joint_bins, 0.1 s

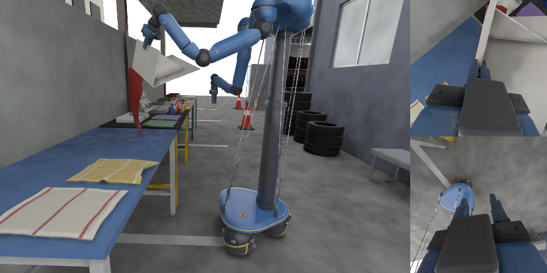R joints 58 5 108 0 -114 -38, 279 -532 1013, -1 2 -100, -35 -94 -1, 50. L joints 6 57 83 36 -107 -41, 737 158 1398, 46 -52 -72, -81 -58 -10, 7. Torso joints 841. Base. Camera 428 1531 1232, -4 -97 -26, -100 3 3

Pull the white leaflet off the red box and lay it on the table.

128 128 128 128 128 128 136 127 132 125 123 128 121 0 128 128 128 128
